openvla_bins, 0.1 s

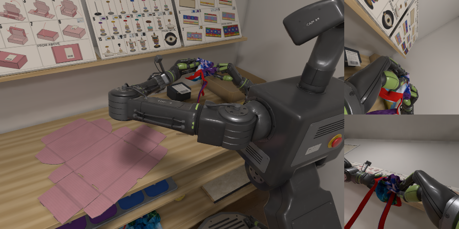R 189 -197 1019, -94 -6 33, -13 -84 -52, 0, tips 15 41 125, 24 50 126, 7 51 126, -10 43 56, -22 42 51. L 113 -236 986, 98 -18 0, 11 57 -81, 0, tips 16 -41 124, 24 -51 125, 6 -49 123, -13 -55 121, -25 -58 109. Base. Camera 1466, 2 -82 -57

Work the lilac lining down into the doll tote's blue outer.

129 127 128 127 127 126 0 128 128 128 128 128 128 128 128 128 128 128 128 128 128 128 128 128 128 128 128 128 1 128 128 128 128 128 128 128 128 128 128 128 128 128 128 128 128 128 128
